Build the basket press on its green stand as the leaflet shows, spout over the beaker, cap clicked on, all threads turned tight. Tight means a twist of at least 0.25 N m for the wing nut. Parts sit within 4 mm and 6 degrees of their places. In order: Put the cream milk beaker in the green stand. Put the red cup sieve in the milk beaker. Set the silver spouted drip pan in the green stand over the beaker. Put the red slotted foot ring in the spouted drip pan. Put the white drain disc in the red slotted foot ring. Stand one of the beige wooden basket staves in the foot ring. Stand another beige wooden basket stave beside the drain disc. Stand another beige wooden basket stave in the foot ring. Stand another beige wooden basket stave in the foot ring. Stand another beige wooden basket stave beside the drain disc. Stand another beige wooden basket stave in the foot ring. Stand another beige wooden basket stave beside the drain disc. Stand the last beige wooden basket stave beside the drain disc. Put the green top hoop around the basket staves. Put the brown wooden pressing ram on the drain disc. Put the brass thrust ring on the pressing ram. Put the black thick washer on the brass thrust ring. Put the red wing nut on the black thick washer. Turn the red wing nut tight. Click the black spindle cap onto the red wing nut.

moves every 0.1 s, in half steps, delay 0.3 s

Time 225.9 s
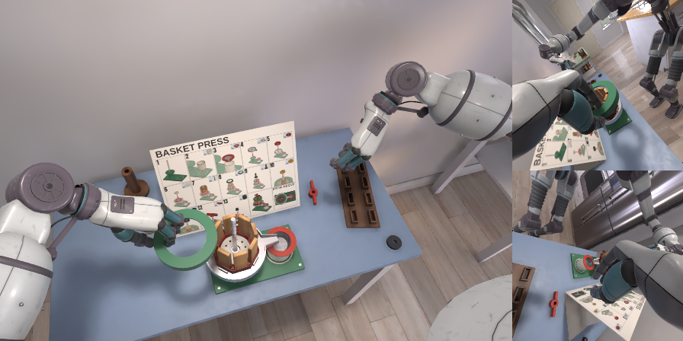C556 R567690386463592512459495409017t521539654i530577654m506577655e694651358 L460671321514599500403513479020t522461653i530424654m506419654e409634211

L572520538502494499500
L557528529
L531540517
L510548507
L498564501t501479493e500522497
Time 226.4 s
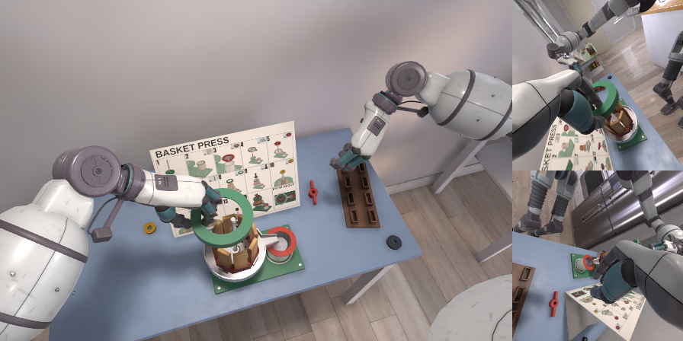C556 R567690386463592512459495409017t521539654i530577654m506577655e694651358 L480670330513599501405513471020t522461653i530424654m506419654e410634222

L499580498e500524493
L499580498e501526494
L499568498e502522499
L498538501e500514497
hold
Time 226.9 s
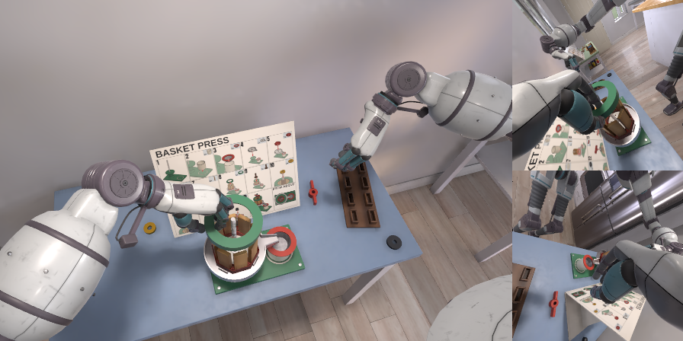C556 R567690386463592512459495409017t521539654i530577654m506577655e694651358 L482686332514599502405514471020t521461653i530424654m506419654e410640222

hold
L502496499500500500500
hold
L500500500
L499502498500500497500
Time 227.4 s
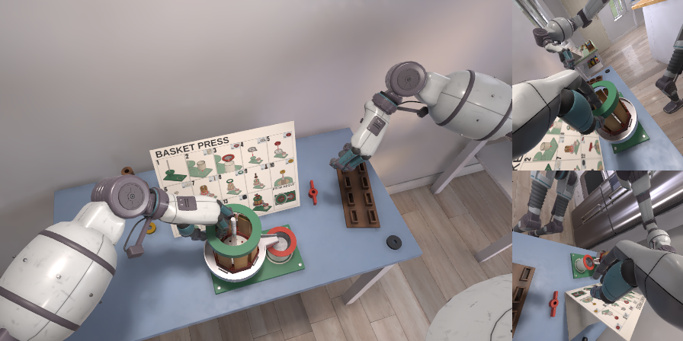C556 R567690386463592512459495409017t521539654i530577654m506577655e694651358 L482693332514599502405514471020t521461653i530424654m506419654e410641222

L499504498500500493500
L499506498
L499510498499500496500
L500512497
L502514499
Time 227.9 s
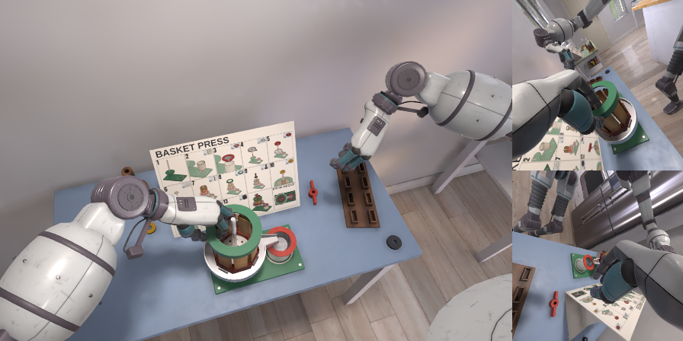C556 R567690386463592512459495409017t521539654i530577654m506577655e694651358 L482694331516599501406516471020t521461653i530424654m506419654e410642221

L500514500
L500516500
L500516500
L500518500
hold
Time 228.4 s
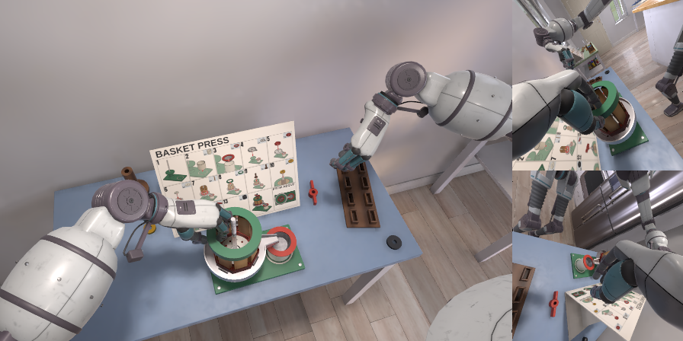C556 R567690386463592512459495409017t521539654i530577654m506577655e694651358 L482698331517598501406517471020t521461653i530424654m506419654e410644221

L500504500
hold
hold
Lt501484496i500512496m500505498
Lt500495499i500504499m500502500
Lt500501500i500499500m500499500
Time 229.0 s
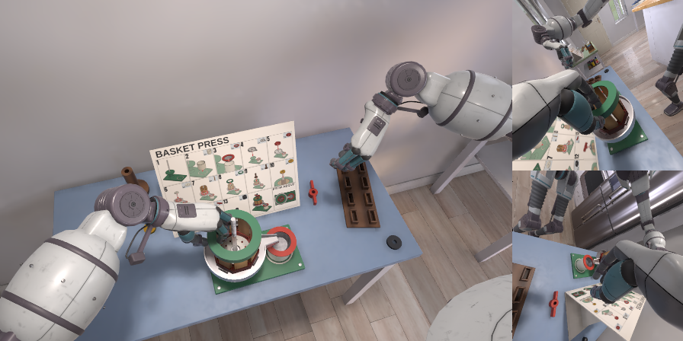C556 R567690386463592512459495409017t521539654i530577654m506577655e694651358 L482700331517598501406517471021t521462653i530423655m506418654e410645221

hold
Li500499500m500499500
Lt500500499i500499500m500499500
Lt500502500i500498500m500498500
Lm500498500
hold
Lt500501500i500498500m500501500
L500498500t500501500i500498500
L500484500t500502500i500498500m500502500
L500468500e499482498
L500458500
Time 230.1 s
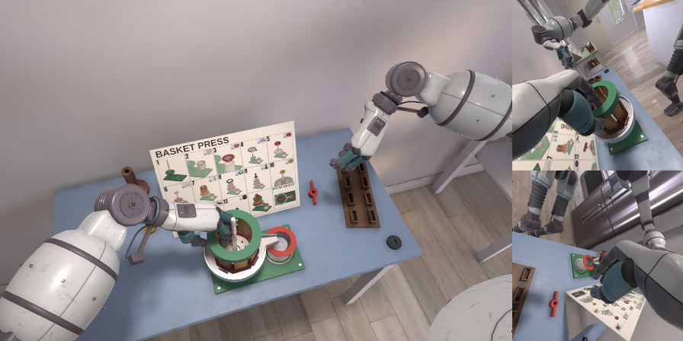C556 R567690386463592512459495409017t521539654i530577654m506577655e694651358 L482700331518598501406517471028t521465653i530419655m506416654e410645221

L502460499
L500476500
hold
hold
hold
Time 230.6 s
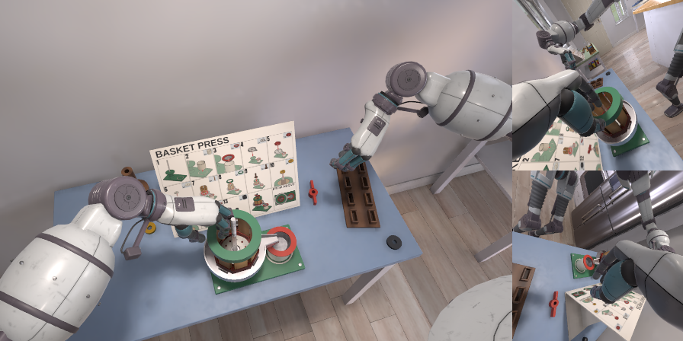C556 R568690386463592512459495409017t521539654i530577654m506577655e694651358 L482692331518598501406517471029t521467653i530418655m506417654e410642221

L479502516500498500500t501502500i500498500m500498500
L455502534t501505500i500494500m500495500
L430500551500494503500t500508500i500492500m500492500e501498522
L412498557500488503500e501490522
L404494558501482504500
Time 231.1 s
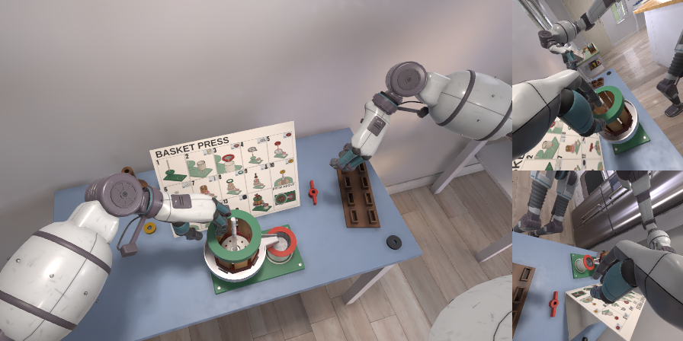C556 R568690386463592512459495409017t521539654i530577654m506577655e694651358 L478692334518598501406517470033t521469653i530415655m506415654e410643223

L403494554500476507500
L400492551499470508500
L398494550499466508500e500484510
L399498552497464510500e501482512
L404502556498462511500e502484516
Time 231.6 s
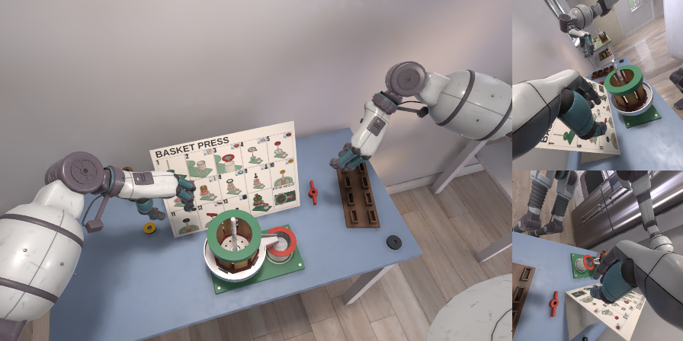C556 R567690386463592512459495409017t521539654i530577654m506577655e694651358 L453691349514599503412513454046t521475653i530409655m506409655e411641228

L411510561498462511500e504490525
L415522563497462510500e505494534
L421534571496464508500e510500546
L429542579497468510500e515504562
L443554584497474510500e520512575
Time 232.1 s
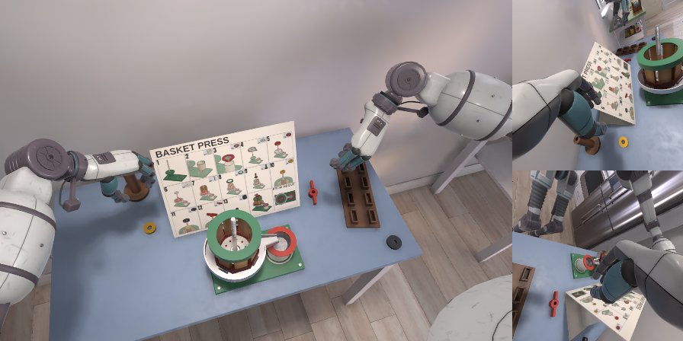C556 R567690386463592512459495409017t521539654i530577654m506577655e694651358 L428693364505600503431506427046t521475653i530409655m506409655e411638234

L453560586498478507500e526518583
L463570586499484506500e531528587
L472570585501490504500e538532589
L482564572501494504500
L490550556
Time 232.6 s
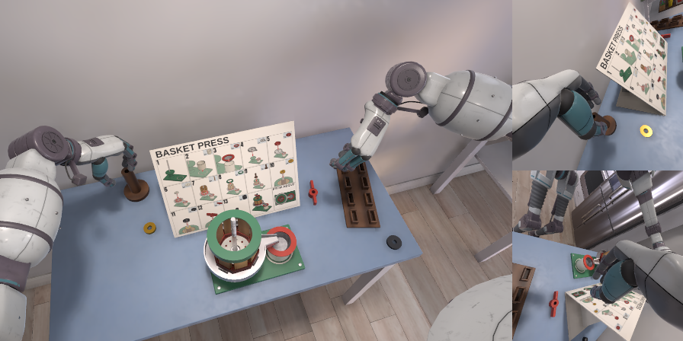C556 R567690386463592512459495409017t521539654i530577654m506577655e694651358 L413707385501600500449500414046t521475653i530409655m506409655e417642255

L496528531
L498510511
L498498501
hold
L500504500
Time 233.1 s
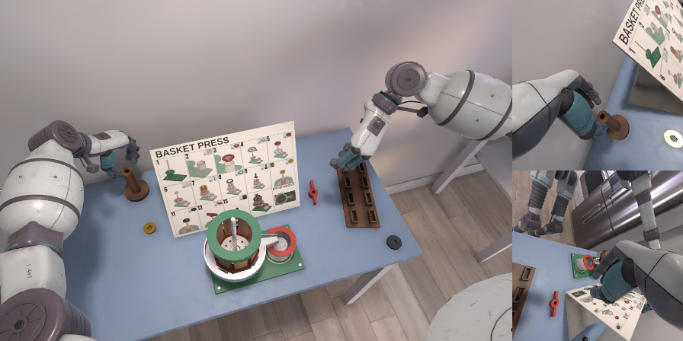C556 R567690386463592512459495409017t521539654i530577654m506577655e694651358 L410718397500600500451499413046t521475653i530409655m506409655e425648269

L500522500
L500540500
L500546500
L500536500
L501520502501500502500
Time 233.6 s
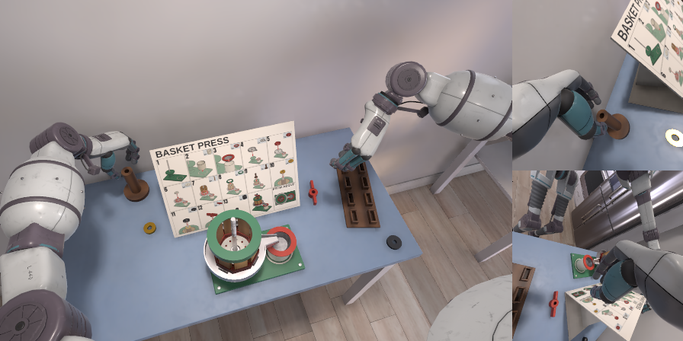C556 R568690386463592512459495409017t521539654i530577654m506577655e694651358 L410722397499600500451500413046t521475653i530409655m506409655e425650269

hold
hold
hold
Lt501498500i500503500m500502500
Lt501495500i500506500m500505500
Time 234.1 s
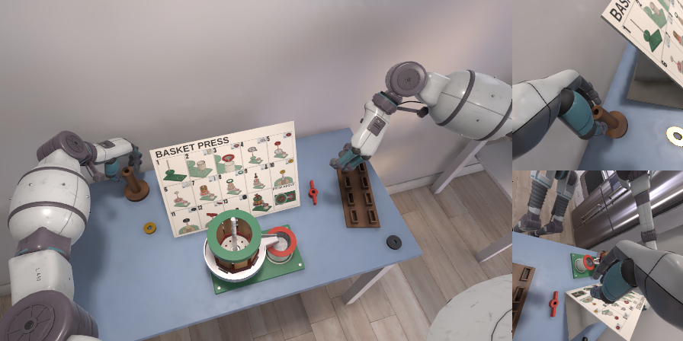C556 R567690386463592512459495409017t521539654i530577654m506577655e694651358 L410727397498600501451500413046t521475653i530409655m506409655e426653270

hold
Li500506500m500505500
Lt500497500i500506500m500505500
Li500506500m500505500
Lt500497500i500506500m500505500
Lt500501500i500500499m500505500
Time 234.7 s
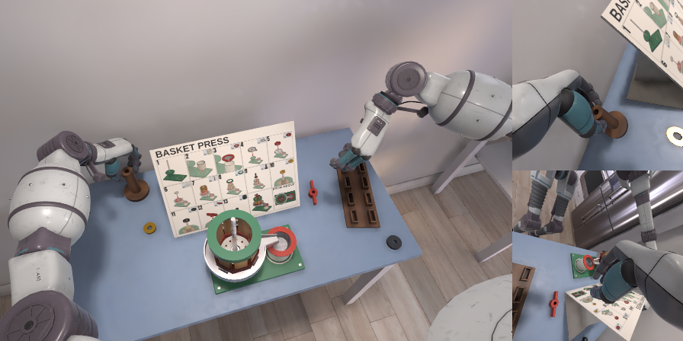C556 R567690386463592512459495409017t521539654i530577654m506577655e694651358 L410727397498600501451500413034t522470653i530416655m506414655e426653270

Lm500505500
Lm500505500
Lm500505500
Li500499500m500505500
Lm500505500
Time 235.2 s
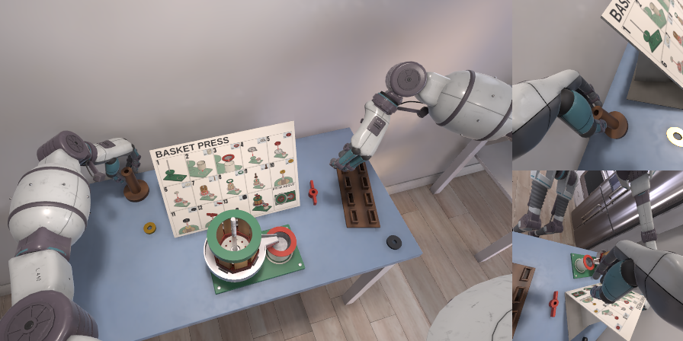C556 R567690386463592512459495409017t521539654i530577654m506577655e694651358 L410727397498600501451500413029t522470653i530419654m506422655e426653270

Lt500494499i500502500m500501499
Lt500490498i500505499m500501498
Lt500490498
L500498500t500490499i500506499m500504499
L500488497t501489498i499507498m500505498e496488495
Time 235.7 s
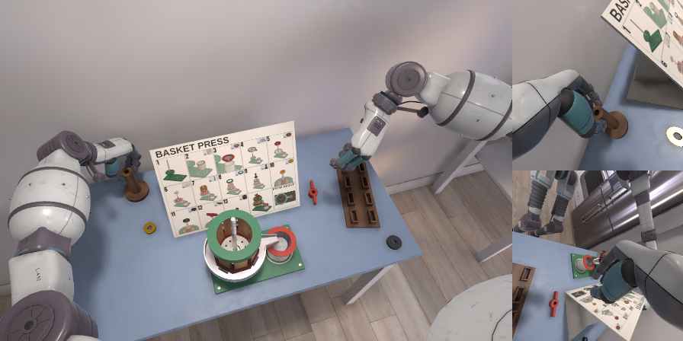C556 R567690386463592512459495409017t521539654i530577654m506577655e694651358 L410727397498600501451500413026t522469653i530419654m506427655e426653270

L501478492t501487497i499509497e490480487
L500464477i499509498m500505498
L500454460t501486497i500510498m500506499
L505436444t502484496i500511497m501506498
L513424432t502482495i500513496m501507497e461458419
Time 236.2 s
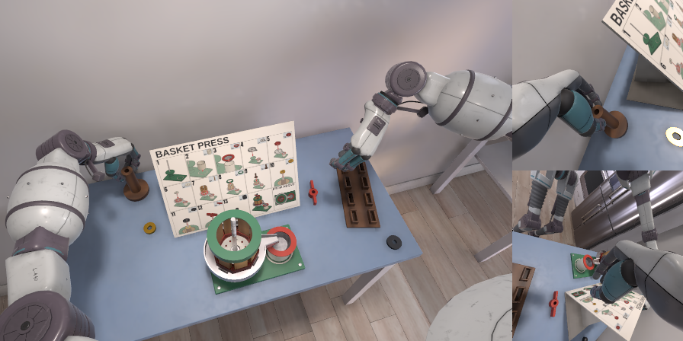C556 R567690386463592512459495409017t521539654i530577654m506577655e694651358 L410724396498600501451500413023t521466653i530420654m506427654e423650267

L521416429t502480495i500514496m501507497e464452414
L531414429e470454417
L538416431499502498500e476460425
L543416434i499513496e481462429
L548416438499504496500e486464435
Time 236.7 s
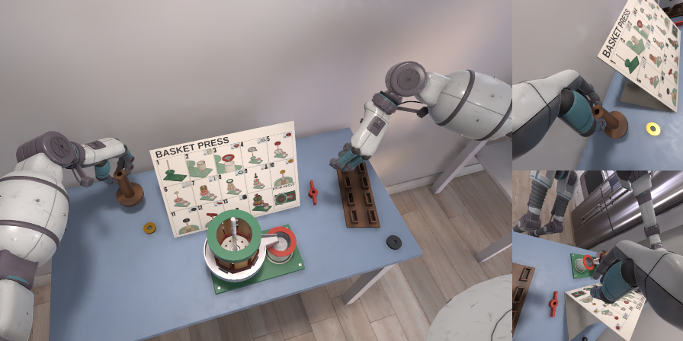C556 R567690386463592512459495409017t521539654i530577654m506577655e694651358 L413706380498600501451500413022t521466653i530421654m506428654e414639245

L554418439e489468443
L559420442499504498500e492468443
L564424446e495470454
L571424448499504498500e497474460
L574424451499504498500e499472466
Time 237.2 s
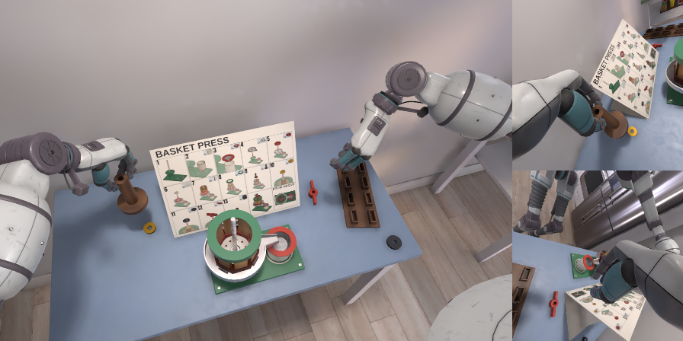C556 R567690386463592512459495409017t521539654i530577654m506577655e694651358 L426684363498600501450500414022t521466653i530420654m506428654e410630228

L576430452499504498500
L580428456499506498500
L584434458498506497500
L588438460498506497500e501474492
L592440462499508498500e504472499
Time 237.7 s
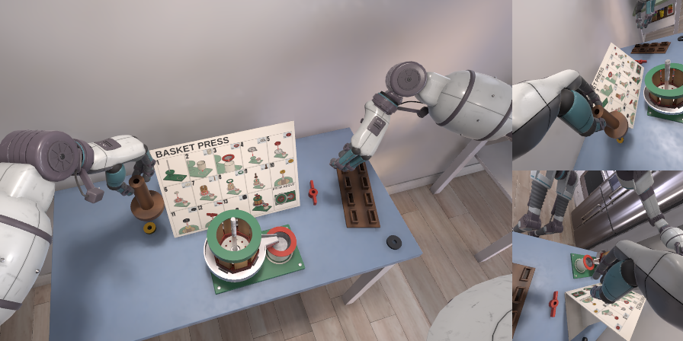C556 R567690386463592512459495409017t521539654i530577654m506577655e694651358 L445665350498600502447500415022t521466653i530420654m506428654e410624218

L596446464499508498500e505472506
L601456468499510498500e504476512
L602458472499512498500
L603472477499512498500
L601490484499514498500
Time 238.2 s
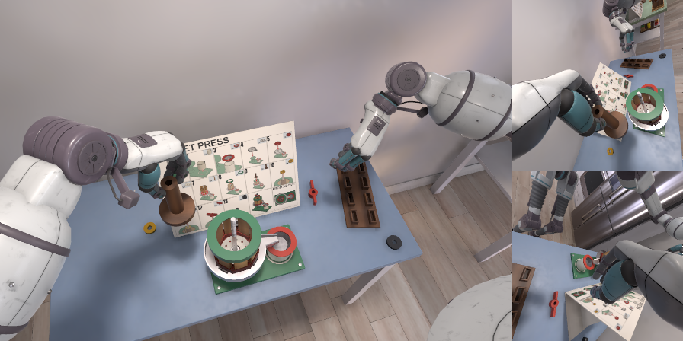C556 R567690386463592512459495409017t521539654i530577654m506577655e694651358 L468650340499600501442500419022t521466653i530420654m506428654e411617217

L584508491499514498500e506488538
L562520498499514498500e504494532
L533518500
L510506500
hold
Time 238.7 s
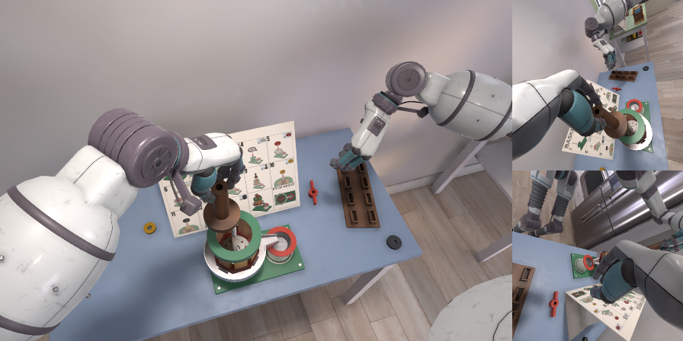C556 R568690386463592512459495409017t521539654i530577654m506577655e694651358 L493647335498600501433500426022t521466653i530420654m506428654e412613226

hold
L501500502
L501502504
L500506503
L498510501
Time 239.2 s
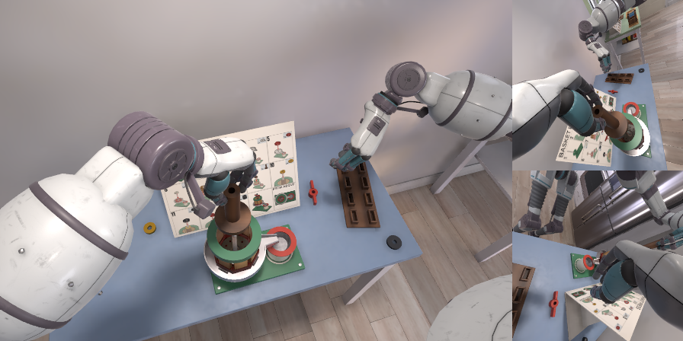C556 R567690386463592512459495409017t521539654i530577654m506577655e694651358 L496648335499600501431500428022t521466653i530420654m506428654e412614226

L499512498
L500516500
L500520500
L500526500
L500542500
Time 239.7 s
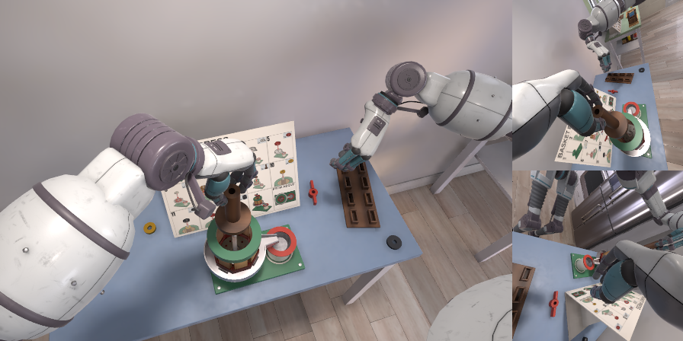C556 R567690386463592512459495409017t521539654i530577654m506577655e694651358 L496651336499600501431500428022t521466653i530420654m506428654e412615227

L500560500t503480495i499514496m500506498e495522494
L500574500e495522494
L499580498e496526491
L499584498
L500582500
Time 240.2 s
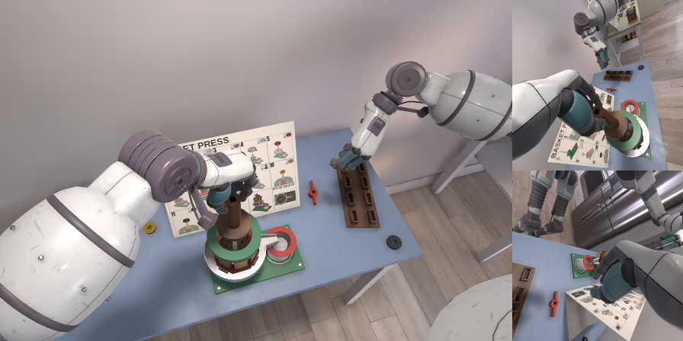C556 R567690386463592512459495409017t521539654i530577654m506577655e694651358 L496662336499600501431500428022t522466653i530420655m506428655e411620226

L500584500502500499500
L500580500e498530497
L499572498e499524498
L500562500e500522503
L500546500e499518498
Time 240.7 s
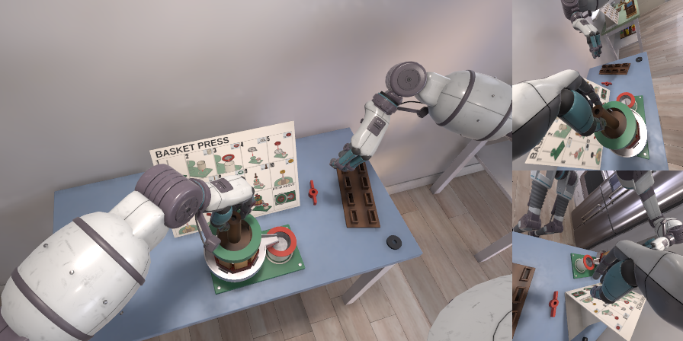C556 R567690386463592512459495409017t521539654i530577654m506577655e694651358 L496684335500600501431501428022t522466653i530420655m506428655e410629225

L500530500
hold
L502506499
hold
hold
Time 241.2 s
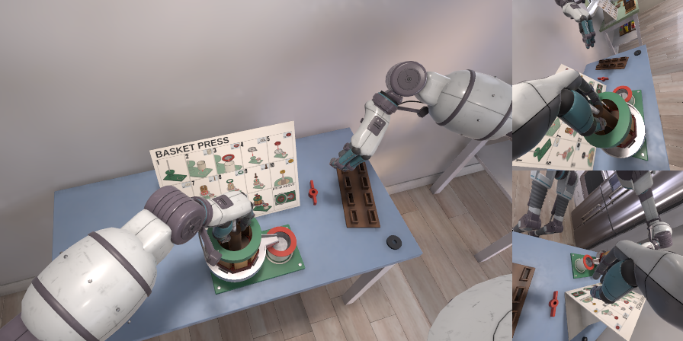C556 R567690386463592512459495409017t521539654i530577654m506577655e694651358 L496697335500600501431501428021t522466653i530420655m506428655e410633225

Lt501485496i500511496m500504498
Lt500495499i500504499m500501499
Lt500501500i500499500m500499500
hold
Lt500501500i500499500m500499500
Li500499500m500499500
Lt500503500i500497500m500497500
Lt500506500i500493500m500491500
Lt500509500i500492500m500485500
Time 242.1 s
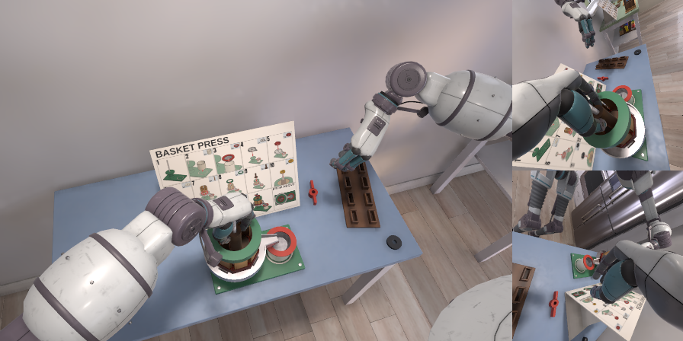C556 R567690386463592512459495409017t521539654i530577654m506577655e694651358 L496697335500600501431501428026t522469653i530418655m505426655e410633225

Lt500505500i500495500
Lt500501500i500499500
Lt500498500
hold
Lt500498500
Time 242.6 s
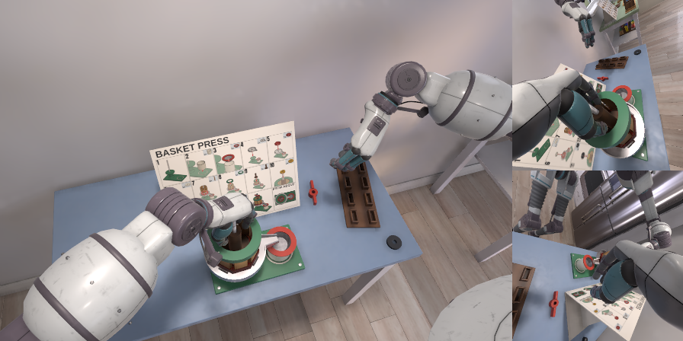C556 R567690386463592512459495409017t521539654i530577654m506577655e694651358 L496697335500600501431501428044t521475653i530411655m505411655e410633225

L500496500
L500474500
L500448500
L500432500
L502428499500502500500e500466497
L500426500
L498430501
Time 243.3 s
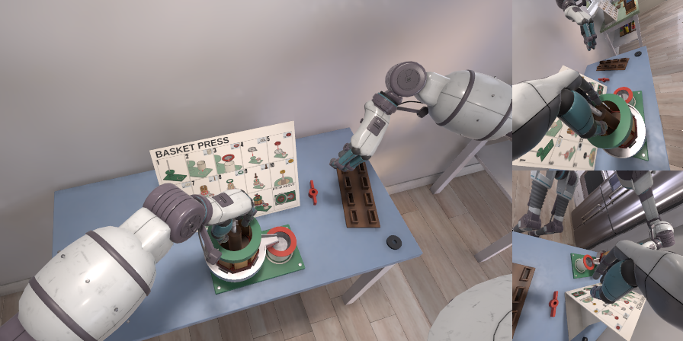C556 R567690386463592512459495409017t521539654i530577654m506577655e694651358 L496690335500600501431501428042t522473653i530411655m505411655e410630225

L492448503
L479470506
L453494511499498498500
L429512516498496497500
L409532516498492497500e496520468
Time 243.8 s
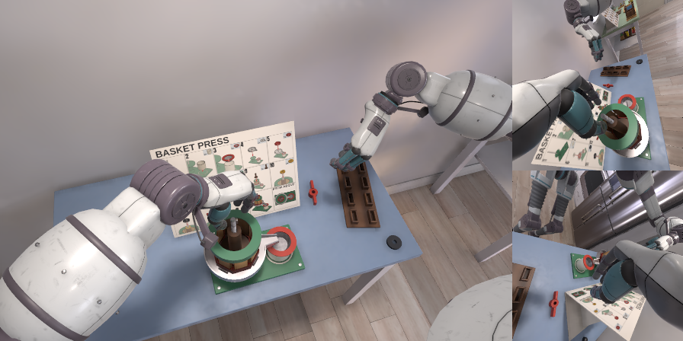C556 R568690386463592512459495409017t521539654i530577654m506577655e694651358 L495673336500600502430501428042t522473653i530411655m505411655e410624224

L400546514498492497500e496518465
L400556511498490497500
L402562510498490497500
L406566512498490497500
L409570512498490497500
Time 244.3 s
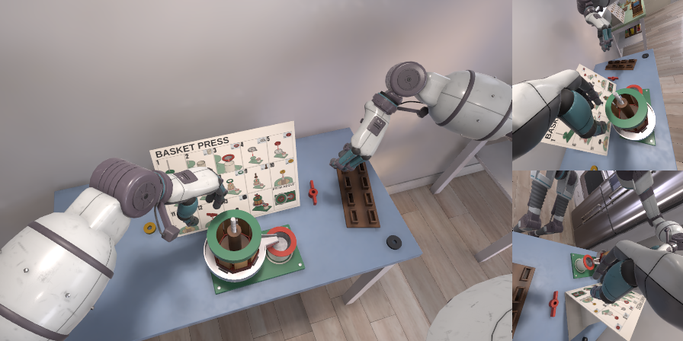C556 R567690386463592512459495409017t521539654i530577654m506577655e694651358 L474680339503600500434502425042t522473653i530411655m505411655e410629216

L414574513498492497500e500520497
L417578513498492497500
L421580518499490498500
L425586520497490500500
L430588523499492498500e502530526
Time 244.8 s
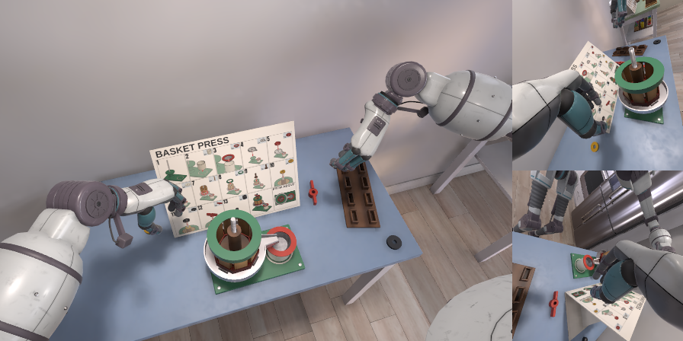C556 R567690386463592512459495409017t521539654i530577654m506577655e694651358 L450698342507600497440502420042t522473653i530411655m505411655e409636214

L435592527498492497500e503528530
L444594532499492498500
L455596540499492498500
L467596545500494500500
L478594547500496500500e515546562
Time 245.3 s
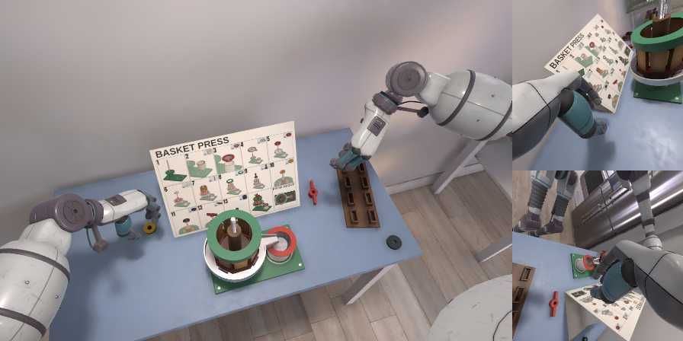C556 R567690386463592512459495409017t521539654i530577654m506577655e694651358 L431721348511599495447502415042t522473653i530411655m505411655e410645221

L491582544500496500500e515536556
L501560537e513526543
L504534522
hold
hold
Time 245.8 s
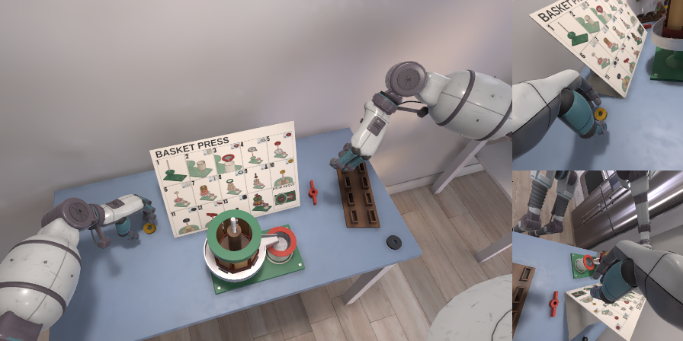C556 R567690386463592512459495409017t521539654i530577654m506577655e694651358 L425745359513599495451502413042t522473653i530411655m505411655e414656236

hold
hold
Lt500504501i499494501m501505497
Lt499516502i496481502m501521484
Lt500530501i494470501m502532463
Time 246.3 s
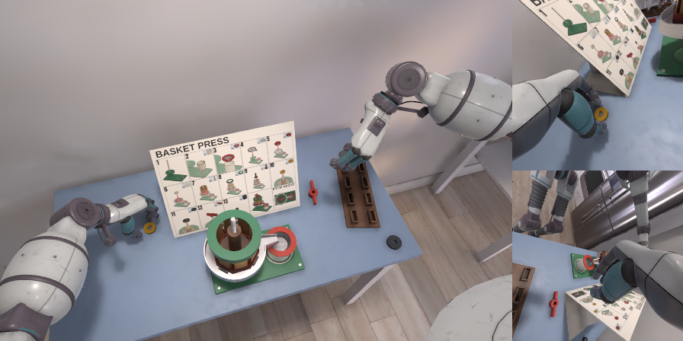C556 R567690386463592512459495409017t521539654i530577654m506577655e694651358 L425747361512599495451502413042t522473653i530411655m505411655e414657237

Lt500533498i493471498m502528452
Lt500525497i495479496m502513462
Lt500513497m501503476
hold
Lm500500494
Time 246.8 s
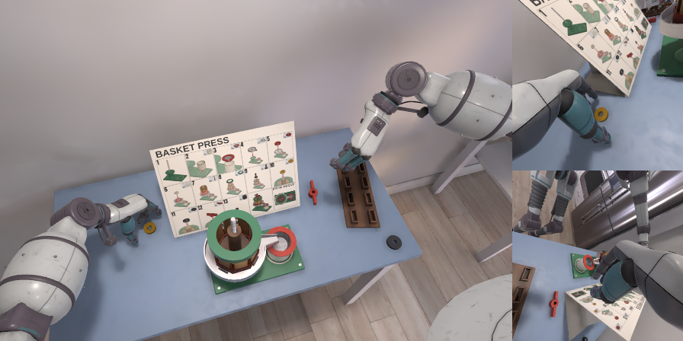C556 R567690386463592512459495409017t521539654i530577654m506577655e694651358 L425747361512599495451502413073t521505654i523378655m508445610e414657237

hold
hold
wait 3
L502502506t500492502i499509502
L504504512t500489502i499512502
L504512512t500487501i500514501
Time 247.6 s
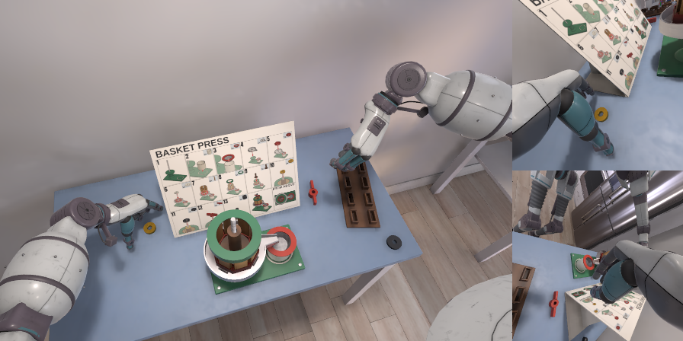C556 R567690386463592512459495409017t521539654i530577654m506577655e694651358 L425747361512599495451502413085t521514652i522371653m508446593e414657237

L502520509t500488500i500511500
L500516503t500491500i500510500
Lt500491500i500510498
Lt500491499i501511492
L500500500t500490494i502510487
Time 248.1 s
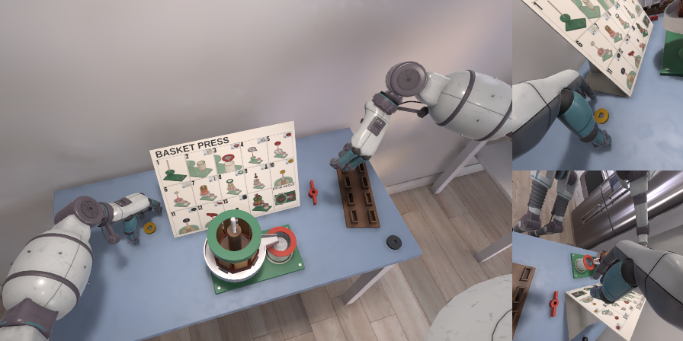C556 R567690386463592512459495409017t521539654i530577654m506577655e694651358 L426751363512599495451502413058t521496653i521390655m508446593e415659240

Lt501490488i503509483
Lt502490484i501503492
Lt502495489i501504494
Lt501495491
Lt500498499i500503499
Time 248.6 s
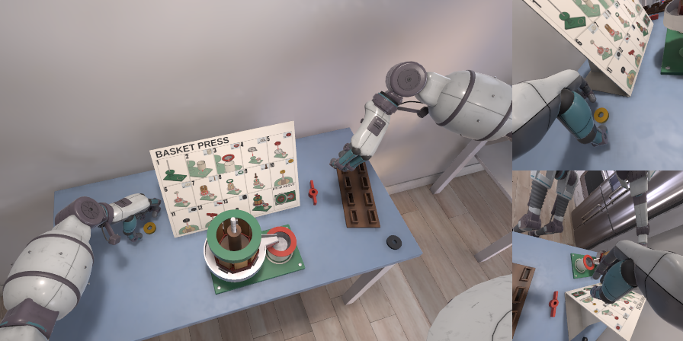C556 R567690386463592512459495409017t521539654i530577654m506577655e694651358 L426751363512599495451502413034t523480642i524406637m508446593e415659239

Lt500493499i501506499m500500497
Lt500499498i500500499m500500501
Li500499499m500500501
hold
L500510500
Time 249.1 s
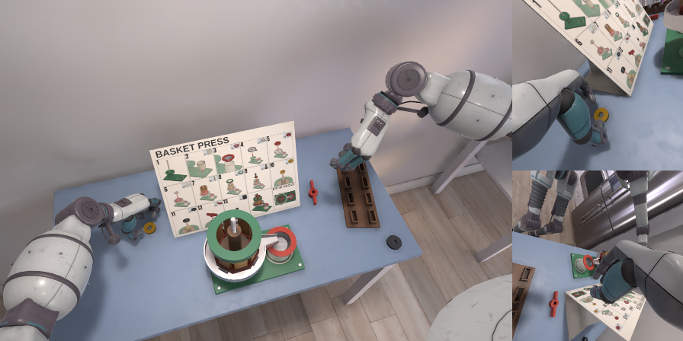C556 R567690386463592512459495409017t521539654i530577654m506577655e694651358 L426751363512599495451502413024t524473635i525412635m508446591e415659239

L502522499
L502528499
L500524500
L500516500
hold
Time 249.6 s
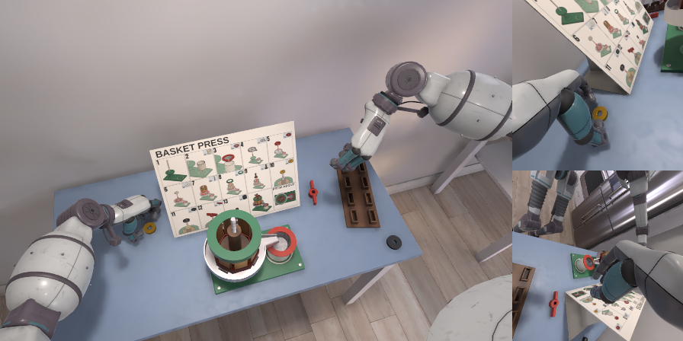C556 R567690386463592512459495409017t521539654i530577654m506577655e694651358 L426754363512599495451502413027t524475633i525409635m508446593e416661240

hold
hold
Lt500497500i500503500
Lt500495500i500505500
hold
Lt501496500i501505500
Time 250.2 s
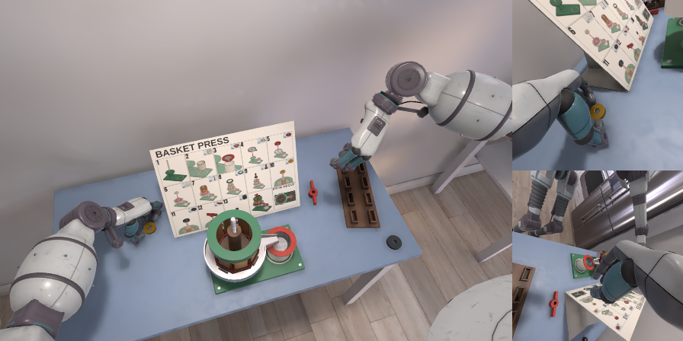C556 R567690386463592512459495409017t521539654i530577654m506577655e694651358 L426756363512599495451502413027t524475633i525410635m508446593e416662240

Li500505500
Lt500498500
Lt500498500i500501500
Lt500500499i500502499
Lt500499499i500503499m500500498
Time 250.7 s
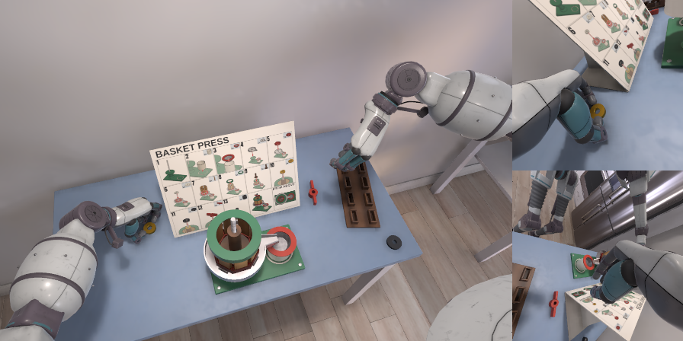C556 R567690386463592512459495409017t521539654i530577654m506577655e694651358 L426756363512599495451502413017t524469633i526417635m508446593e416662240

Lt500498499i501504499m500500496
hold
Lt500497499i501504499m500500497
L500498500t500497499i500505499m500500497
L500492500t500496498
L499482498t500495498i501507498m500500497
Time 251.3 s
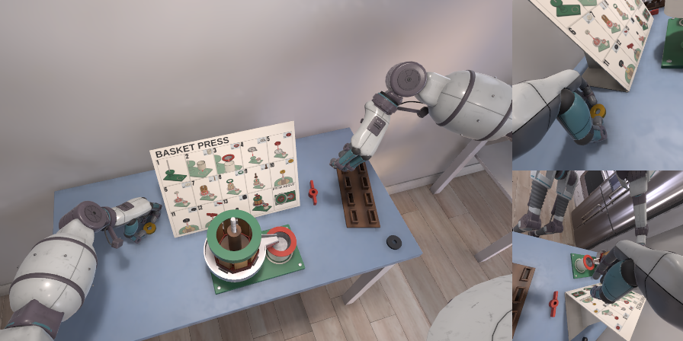C556 R567690386463592512459495409017t521539654i530577654m506577655e694651358 L426756363512599495451502413017t524468633i526417635m508446589e416662240

L496472491t500494498i501508497e493480488
L493458478t501493498i502509497m500500498e488470474
L493442465500502500500i502509496m500500497e484464459
L499426456500504500500t501492497i502510496e483462448
L508412454500508500500m500499498e484460447
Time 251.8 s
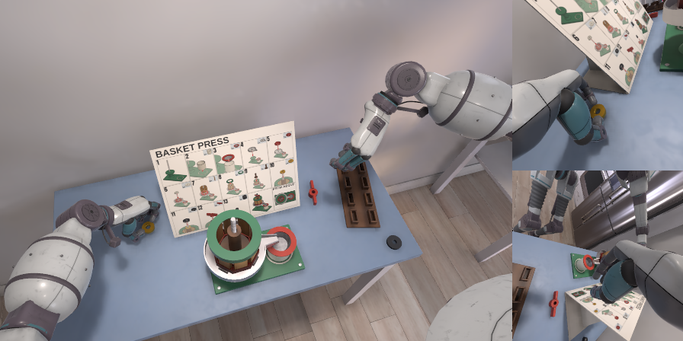C556 R567690386463592512459495409017t521539654i530577654m506577655e694651358 L425750361512599495451502413016t524468634i526418636m508446585e414658237

L519404455499510498500t501491496i502511495e487458450
L530406457499512498500t501490496m500500499e489456453
L538408461499514498500i502512495
L547410466499516498500t501489496m500500499
L555412470499518498500
